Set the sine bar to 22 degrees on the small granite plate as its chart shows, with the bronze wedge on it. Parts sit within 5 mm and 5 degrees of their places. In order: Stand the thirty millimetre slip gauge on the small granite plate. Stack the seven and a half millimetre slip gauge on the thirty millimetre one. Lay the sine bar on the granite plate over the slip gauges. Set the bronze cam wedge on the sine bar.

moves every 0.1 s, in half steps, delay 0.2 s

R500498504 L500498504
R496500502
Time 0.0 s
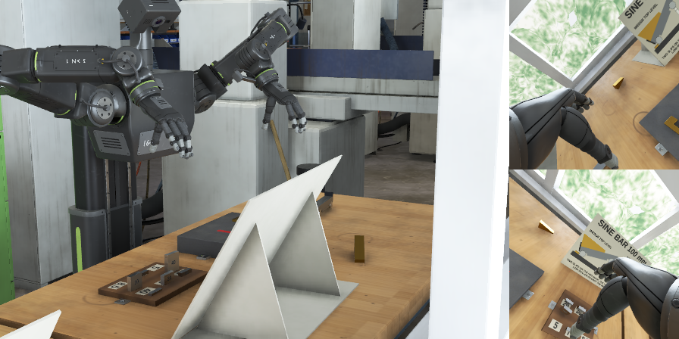C511 R456566637500600500582500443081t513490603i518589604m503590605r489590602l476588586e361524656 L517565717500600500418500557081t513510603i518411604m503410605r489410602l476412586e517504802

R488510495500494502500
R477526487502486504500e484534495
R465550480504474506500e476558493 L498500502
R463576482508460506500e476582489 L498500502
R472600495508444506500e485604483
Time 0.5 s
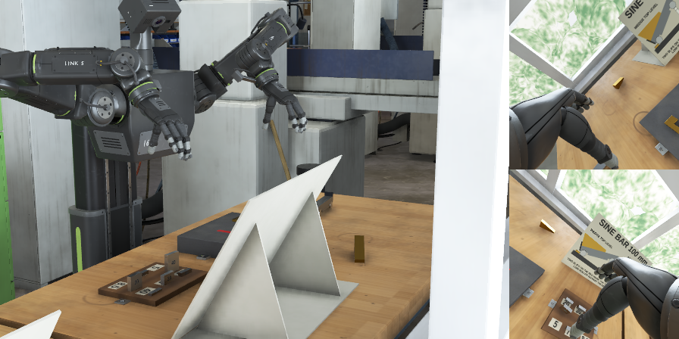C511 R455567636499600501584501445081t513490603i518589604m503590605r489590602l476588586e360527656 L517565717500600500418500557081t513510603i518411604m503410605r489410602l476412586e517504803

R493616514508428502500e499622476
R519620535504414500500e521628473
R544614556500406496500e541622470
R559598567496408492500e557606470
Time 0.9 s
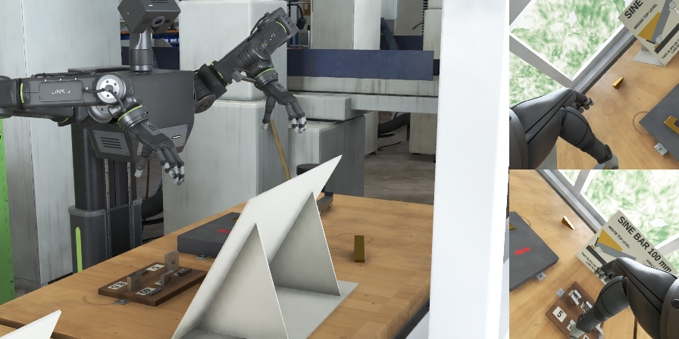C511 R450581634496600504595505469081t513490603i518589604m503590605r489590602l476588586e356541654 L517565717500600500418500557081t513510603i518411604m503410605r489410602l476412586e517504802

R561576567494418490500e561580475
R552552556494436490500e555554480
R534528540496460494500
R517512521498480496500
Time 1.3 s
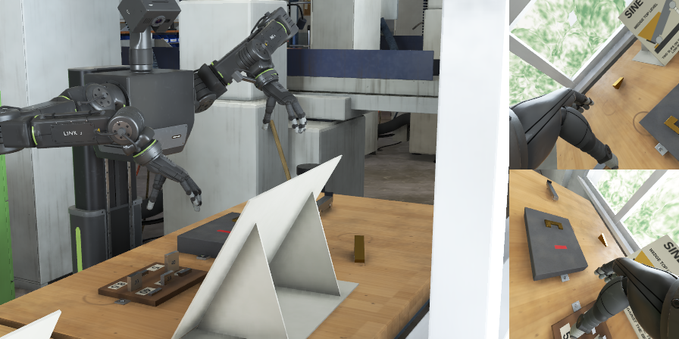C511 R457598642497600502598502518081t513490603i518589604m503590605r489590602l476588586e363558650 L517565717500600500418500557081t513510603i518411604m503410605r489410602l476412586e517504802

hold
R500500504
hold
hold
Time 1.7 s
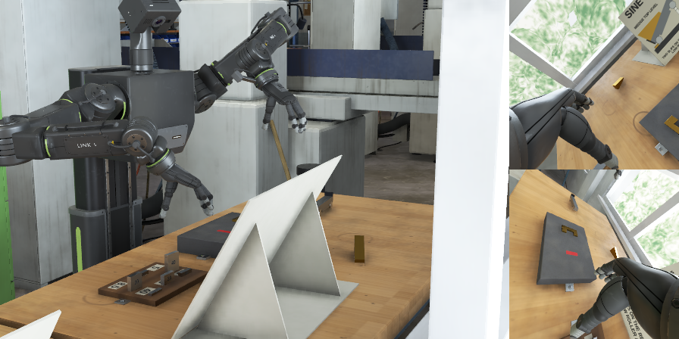C511 R462602647500600500594500535081t513490603i518589604m503590605r489590602l476588586e368562648 L517565717500600500418500557081t513510603i518411604m503410605r489410602l476412586e517504802

hold
hold
R498496506
hold
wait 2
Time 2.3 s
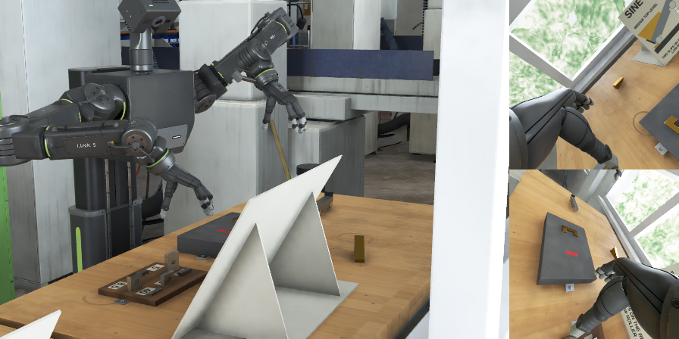C511 R462602647500600500594500535081t513490603i518589604m503590605r489590602l476588586e368562648 L517565717500600500418500557081t513510603i518411604m503410605r489410602l476412586e517504802

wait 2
Ri499500500m500490501r500495501l500499500
Ri497500500m500463490r500472498l501485506
Ri496500500m501450470r501448478l504459500
Ri496500500m502462462r502453460l506447479
Rm502483470r501474458l504463462
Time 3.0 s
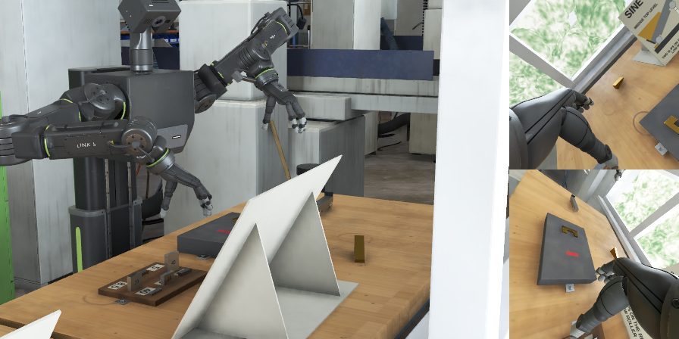C511 R462602647500600500594500535080t513490603i517589604m503576605r489581603l477584588e368562648 L517565717500600500418500557081t513510603i518411604m503410605r489410602l476412586e517504802

Rm501496486r500493475l501485466
Rm500498494r500499493l501499484
Rm500500496r500500498l501500496
R500492502t500505501i500495501m500500497r501500497l501501497 L504504508t500495501i500505501m500505500r500505500l500503502
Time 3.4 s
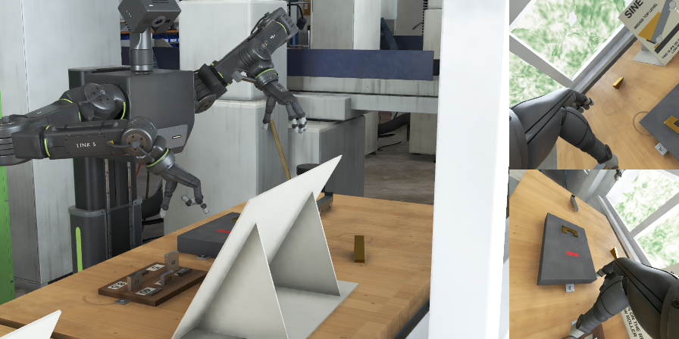C511 R462602647500600500594500535060t513489603i513588604m505537566r491534559l482532557e368562648 L517565717500600500418500557081t513510603i518411604m503410605r489410602l476412586e517504802

R498478498500504500500t500509500i500490496 L511514521500498500500t500490501i500510501m500511500r500511500l500508504
R497466484500510500500t500511496i500488491 L524532537500496500500t500489501i500513501m500512500r500512500l500509504
R490462460500520500500t500513489i500491488l500500499 L540550558500494500500t500488500i500512500m500512500r500512500l501509504
R485468435498530500500t500512487i500491489 L553566574500492500500t500488500i500511500m500512500r500512500l500507502
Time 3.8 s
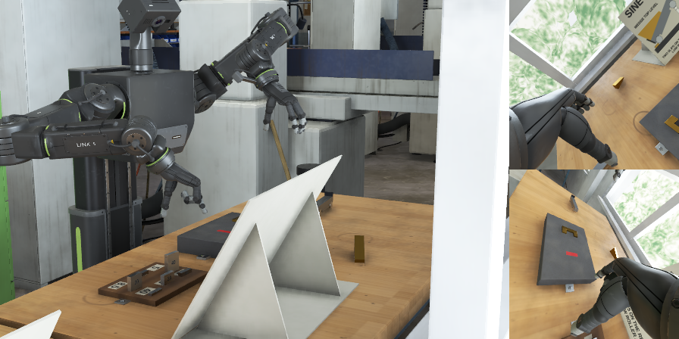C511 R462601647500600500594500535053t513494604i513582606m505537562r492533556l482533551e368562648 L517566717500600500418500557077t513506604i518417605m503415605r490415602l476415588e517504803

R480482417498538500500t501511490i501490494 L562578587500490500500t500497500i500501500m500501500r500506500l500506502e527550573
R478494409498542500500t501511495i501489497 L566584595500488500500t501484499i500508500m500505500r500505500l500507501e523556579
R478506407500544500500t500507499i500497500 L566588597500486500500t500496500i500503500
R478512407500544500500t500506499i501495499m500500499r500501499l500500499 L566590597500486500500t500488499i500507500e522582587
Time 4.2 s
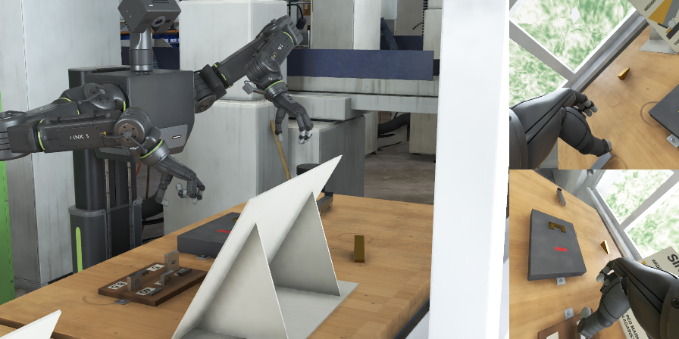C511 R460596638500600500598500522030t513510592i513567592m505537562r492533555l482533550e366559648 L525575727500600500415500553051t513493605i518429606m503429605r490430602l477426592e521510812

R480516411500544500500t499498500i500498500m500500501r500501500l500499500 L566592595500486500500t499504500i500499500m500502500e518590585
R480518413498544500500t500501500m500500501l500499500 L566594593500486500500i500499500e514604587
R480520415498546502500l500500501 L562598589500486500500e507606580
R480524413498546502500t501503500i500499500 L553598578500488500500t500502500e501600568
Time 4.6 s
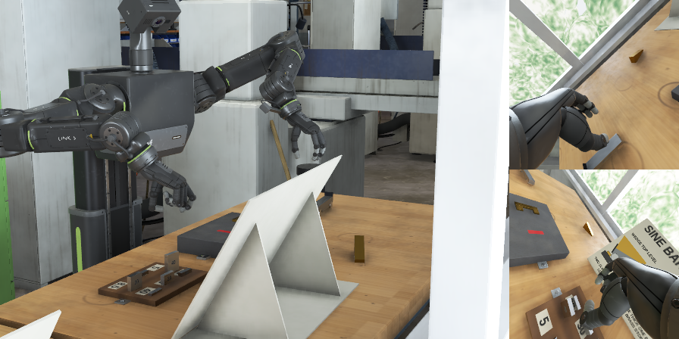C511 R457597623500600501600500498019t513517590i514560591m505537562r492534555l482533550e365558649 L535589742500600500412500547038t513484604i518434606m503432605r490432602l477431592e524522826

R480528413498546500500t501507498i502491497m500500498r500500499l500501499 L541594564500490498500e498588550
R480536411498544500500t500501500i500499500m500500499r500499500l501500500 L530582545500492498500e499570532
R480542411498544500500i500502500 L517568527
R481550419498540500500r500500501 L507548514
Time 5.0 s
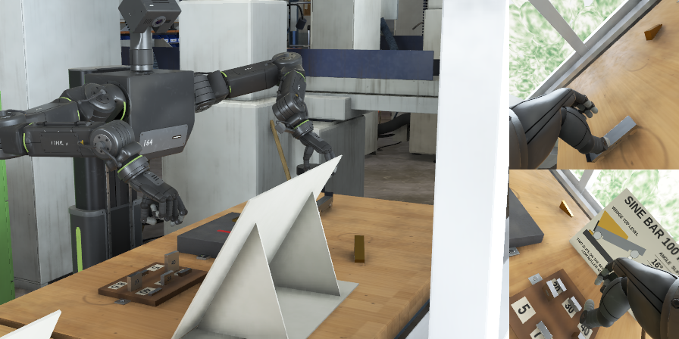C511 R454601609500600501596500474015t514519590i514558591m505537563r492534555l482533550e366559649 L544604754499600499409500541044t512489604i518433606m503432605r490432602l477431592e525538837

R485556435498534500500
R488554455498526500500
R491548478498518502500 L498502502
R496536492
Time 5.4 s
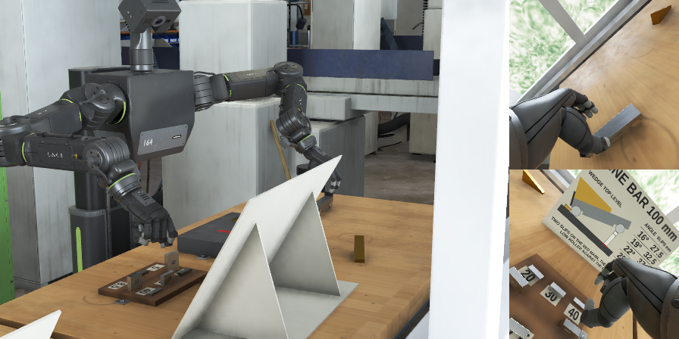C511 R451608596500600501588500453017t514519591i514560591m505537562r492534556l483533550e369563648 L547614758500600500408500539044t512489604i518433606m503432605r490432602l477431592e525544839

R498522500
hold
hold
hold
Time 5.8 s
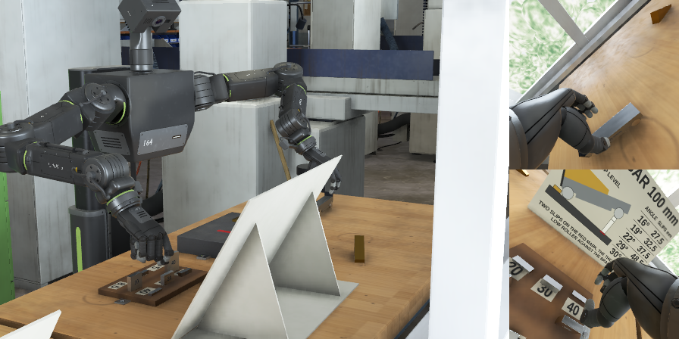C511 R450615593500600501584501446017t514519591i514560591m505537562r492534556l483533550e370565648 L547614758500600499408500539044t512489604i518433606m503432605r490432602l477431592e525544839

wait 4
L500498504
hold
hold
hold
R490486506
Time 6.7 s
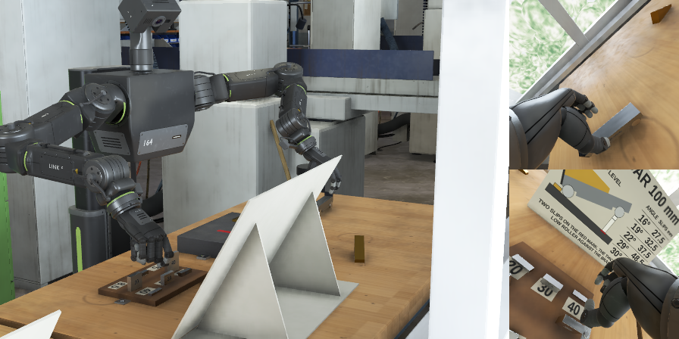C511 R450615593499600500584501446017t514519591i514560591m505537562r492534556l483533550e370565648 L547614758500600500408500539044t512489604i518433606m503432605r490432602l477431592e525544839

R479478511500496498500
R459478522498494498500
R447490530498492498500
R449506528
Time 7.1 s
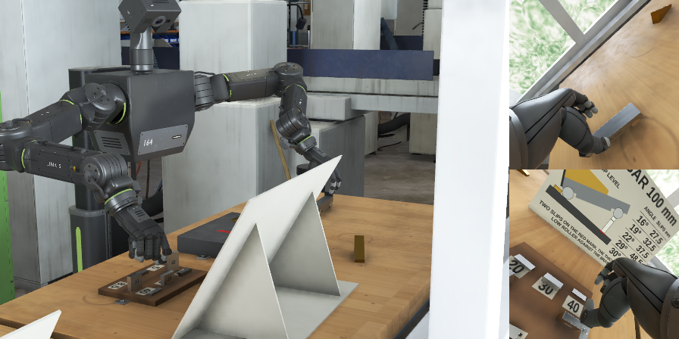C511 R449614593500600500585500447017t514519591i514560591m505537562r492534556l483533550e369564648 L547614758500600500408500539044t512489604i518433606m503432605r490432602l477431592e525544839

R463518520500494500500
R479518511
hold
R496504504
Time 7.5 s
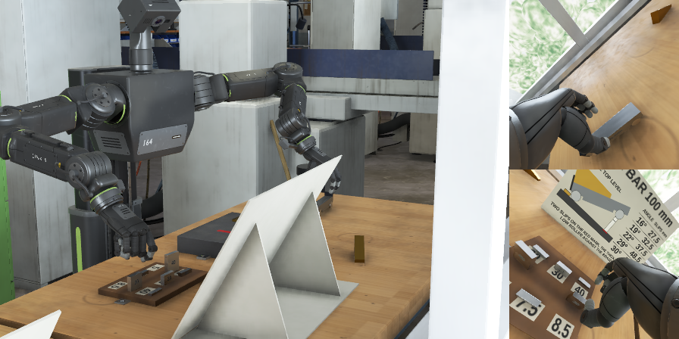C511 R442614597501600499586499450017t514519591i514560591m505537562r492534556l483533550e361557650 L547614758500600499408500539044t512489604i518433606m503432605r490432602l477431592e525544840

hold
R498498504
hold
R498504502t501505500i500496501
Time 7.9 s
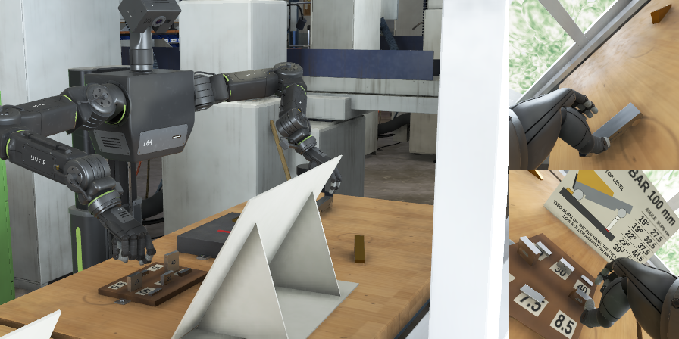C511 R441616597500600499587499450017t514519591i514560591m505537562r492534556l483533550e361556651 L547614758500600500408500539044t512489604i518433606m503432605r490432602l477431592e525544839

R498514502
R498528504502500500500i500495501
R498538504i500495500
R500540504t500501500i501494500
R500534504t500501500i501494500
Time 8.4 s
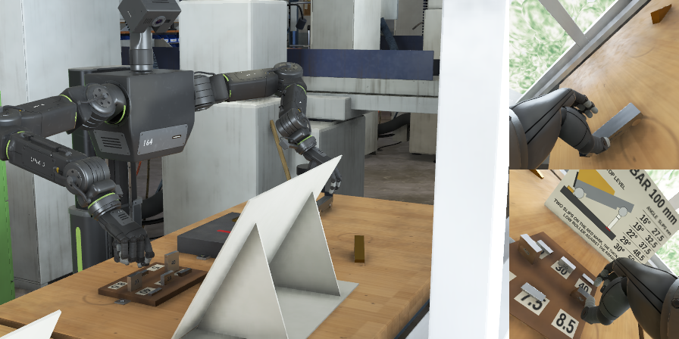C511 R441617597500600500587500450011t514523591i514556592m505537562r492534556l483533550e361557651 L547614758500600500408500539044t512489604i518433606m503432605r490432602l477431592e525544839

R498524502t500502500i501494500
Rt500503500i501494500
R498506502t500504500i500494500
Ri500495499
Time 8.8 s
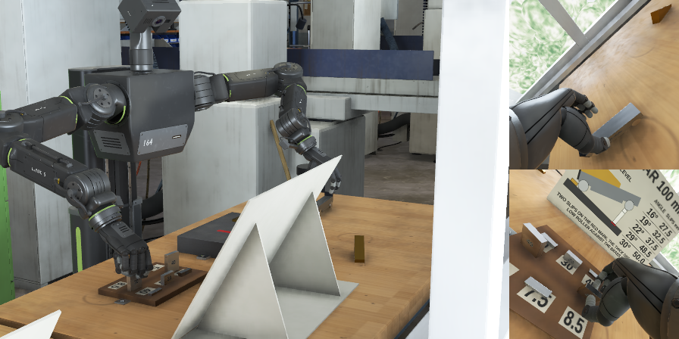C511 R441623598500600501587500450005t514525591i515549592m505537562r492534556l483533550e362559650 L547614758500600500408500539044t512489604i518433606m503432605r490432602l477431592e525544839

Rt500500499i500498498
Rt500502498i501496497m500500499r500500498l500500499
Rt501505497i502494496m500500497l500500498
Ri501495497r500500497
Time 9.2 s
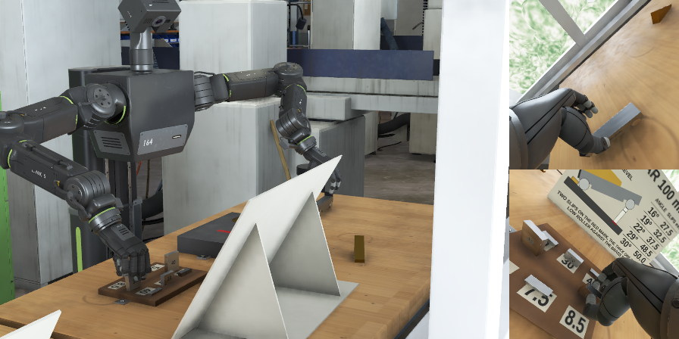C511 R441624598500600500587500450002t514527591i515546593m505537562r492534556l483533550e362560650 L547614758500600499408500539044t512489604i518433606m503432605r490432602l477431592e525544839

Rt501506498i501494497m500500497l501500498
Rm500500497r500500498l501500498
Rr500500498
Rm500500497r500500498l500500498
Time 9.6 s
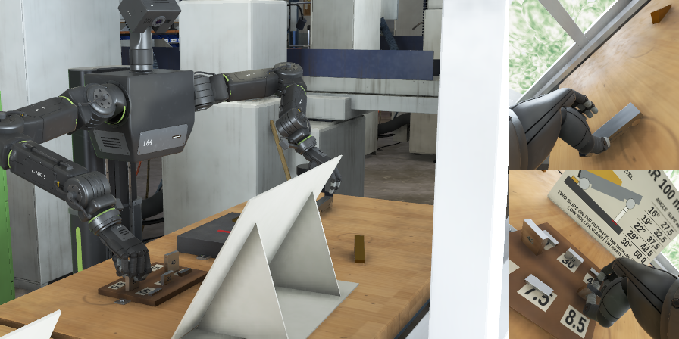C511 R441624598500600500587500450001t515527590i516545592m505537559r492534553l483533548e362560650 L547614758500600500408500539044t512489604i518433606m503432605r490432602l477431592e525544839

hold
Ri500493497m500500498r499500498l500500498
hold
Rm500501498r500500498l500500498
hold
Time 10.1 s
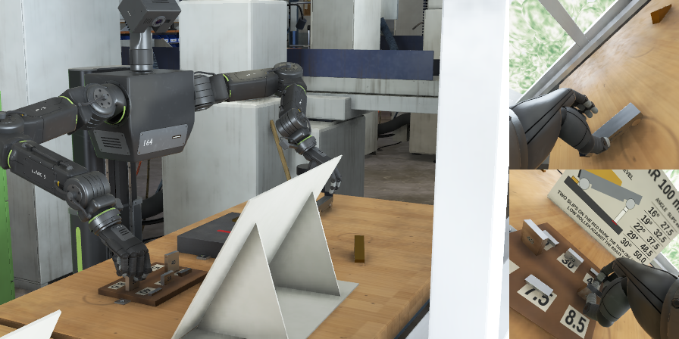C511 R441624598500600500587500450001t515527590i516545592m505537555r492534550l483533546e362560650 L547614758500600500408500539044t512489604i518433606m503432605r490432602l477431592e525544839

R500490502500498500500
R500474504500496500500
R505454514500490500500i502494496r499501499l500501500
R517436535498478500500
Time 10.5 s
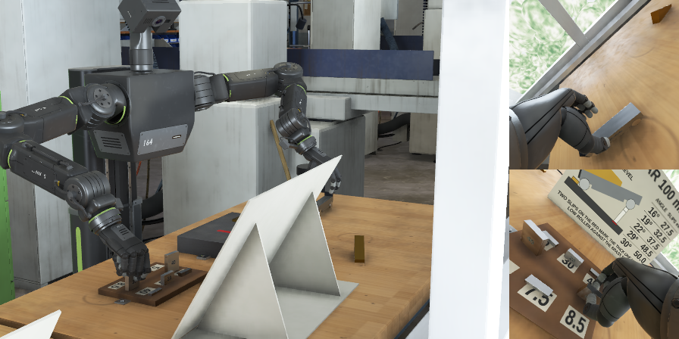C511 R441624598500600500587500451001t515527590i516545593m505538553r492534549l482533544e362560650 L547614758500600500408500539044t512489604i518433606m503432605r490432602l477431592e525544839

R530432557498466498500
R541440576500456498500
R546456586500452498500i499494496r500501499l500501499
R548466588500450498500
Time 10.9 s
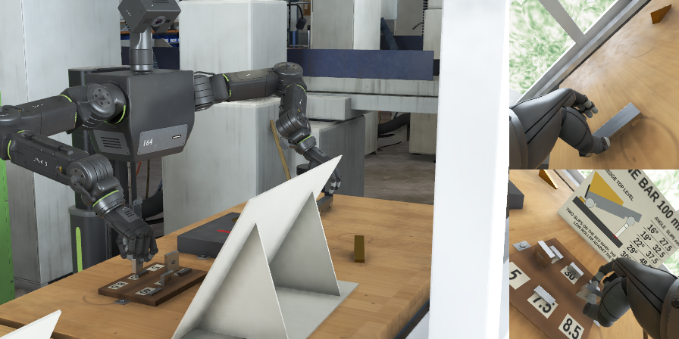C511 R444615603500600500592499461001t515527590i518544592m505538553r491534548l482534544e361556651 L547614758500600500408500539044t512489604i518433606m503432605r490432602l477431592e525544839

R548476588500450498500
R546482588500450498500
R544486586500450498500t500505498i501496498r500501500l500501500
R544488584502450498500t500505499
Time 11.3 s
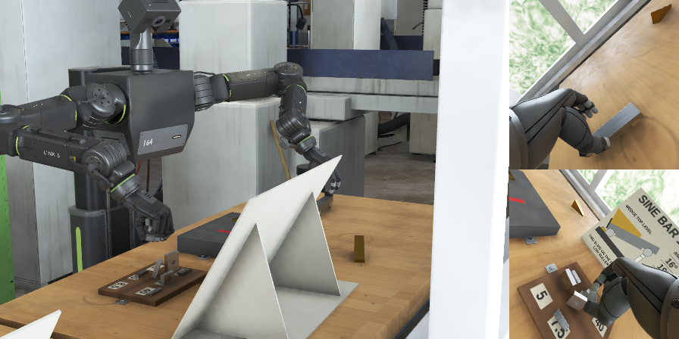C511 R451610616501600499599499487000t515531589i517540590m505538553r491535547l482535543e361556651 L547614758500600500408500539044t512489604i518433606m503432605r490432602l477431592e525544839

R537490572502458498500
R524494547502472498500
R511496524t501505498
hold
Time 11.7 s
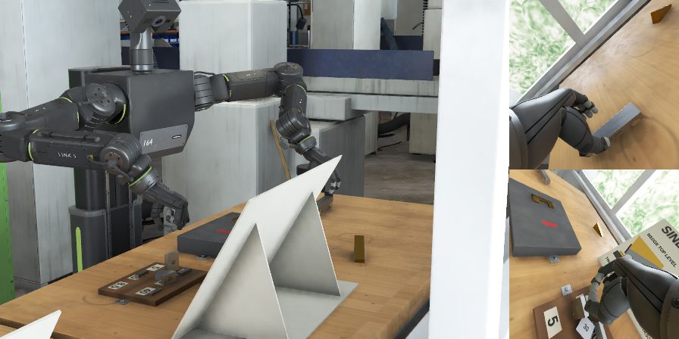C511 R458608629502600500599498513000t515532589i518540590m505538553r491536547l481535543e364560649 L547614758500600500408500539044t512489604i518433606m503432605r490432602l477431592e525544839

Rt500502500i499499500m500500499r500500499
Rt500501500m500500501r500500501l501499501
Ri499500500m500500502
Rt500497504i498507507
